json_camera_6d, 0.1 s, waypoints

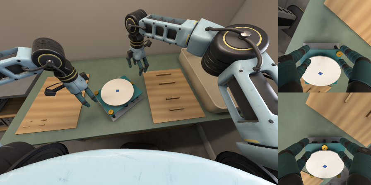R -9 -141 531, 0 55 84, 66 63 -41, 69, tips 19 -43 131, 19 42 131, -19 42 131, -19 -42 131. L -244 18 438, 0 55 84, -67 -62 41, 69, tips 19 43 131, 19 -42 131, -19 -42 131, -19 42 131. Base. Camera 1352, 0 -55 -84
{"right": {"position": [-0.009, -0.141, 0.531], "rotation": [0.750, -0.554, 0.362, 0.662, 0.628, -0.410], "gripper": 0.069, "thumb": [0.019, -0.043, 0.131], "index": [0.019, 0.042, 0.131], "middle": [-0.019, 0.042, 0.131], "ring": [-0.019, -0.042, 0.131]}, "left": {"position": [-0.244, 0.018, 0.438], "rotation": [-0.744, 0.557, -0.368, -0.668, -0.624, 0.406], "gripper": 0.069, "thumb": [0.019, 0.043, 0.131], "index": [0.019, -0.042, 0.131], "middle": [-0.019, -0.042, 0.131], "ring": [-0.019, 0.042, 0.131]}, "base": [0.000, 0.000, 0.000]}

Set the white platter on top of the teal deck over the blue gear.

{"right": {"position": [-0.004, -0.149, 0.525], "rotation": [0.742, -0.566, 0.359, 0.670, 0.618, -0.412], "gripper": 0.070, "thumb": [0.019, -0.043, 0.131], "index": [0.019, 0.043, 0.131], "middle": [-0.019, 0.043, 0.131], "ring": [-0.019, -0.043, 0.131]}, "left": {"position": [-0.252, 0.031, 0.405], "rotation": [-0.741, 0.561, -0.369, -0.672, -0.620, 0.405], "gripper": 0.070, "thumb": [0.019, 0.043, 0.131], "index": [0.019, -0.043, 0.131], "middle": [-0.019, -0.043, 0.131], "ring": [-0.019, 0.043, 0.131]}, "base": [0.000, 0.000, 0.000]}
